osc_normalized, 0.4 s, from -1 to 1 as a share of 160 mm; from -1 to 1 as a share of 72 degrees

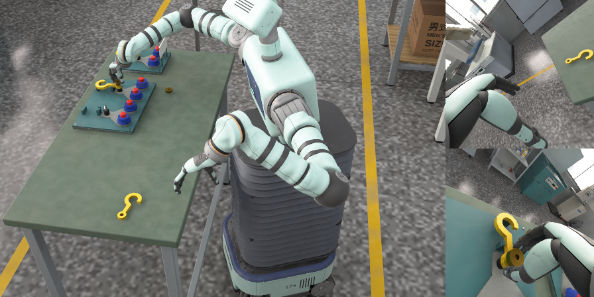R 573 -445 865, 0 0 -100, 52 -85 0, 31, tips 12 17 104, 18 61 105, 3 61 105. L 392 428 1088, 0 0 -100, -100 0 0, 81, tips 13 10 103, 18 -89 104, 3 -89 105. Base. Camera 507 1342 2022, -15 -73 -66, -98 22 -2

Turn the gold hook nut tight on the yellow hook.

[-0.007, 0.003, 0.002, 0.006, -0.001, 0.665, 0.21, 0.000, 0.000, 0.000, 0.000, 0.000, 0.000, 0.000, 0.000, 0.000, -0.002, -0.002, 0.001, 0.000, 0.000, 0.000, -1.00, 0.000, 0.000, 0.000, 0.000, 0.000, 0.000, 0.000, 0.000, 0.000, 0.000, 0.000, 0.000]
